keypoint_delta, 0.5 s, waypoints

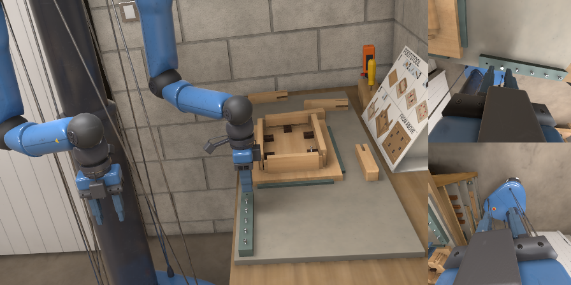R -324 586 861, 0 100 0, -99 0 -10, 40. L 3 656 1043, 1 100 1, -8 1 -100, 25. Base. Camera 753, -6 44 89, 99 13 0

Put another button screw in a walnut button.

R500500500 L493525493498499498498500498 B500500500
